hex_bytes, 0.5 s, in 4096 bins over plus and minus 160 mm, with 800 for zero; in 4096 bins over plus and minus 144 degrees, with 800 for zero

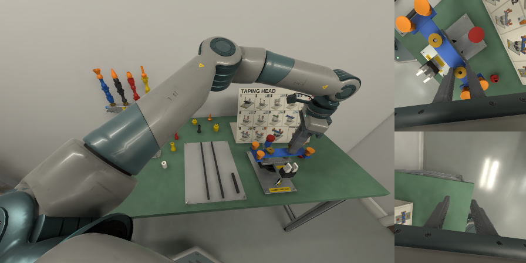R 783 346 315, 0 100 0, 8 0 -100, 52. L 383 419 364, 0 100 0, 41 0 91, 27. Base. Head 26 42. Camera 578, 0 67 74, 100 0 0

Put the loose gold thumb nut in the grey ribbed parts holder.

80080080080080080098E7F980B7F7800800800D31800800800800800
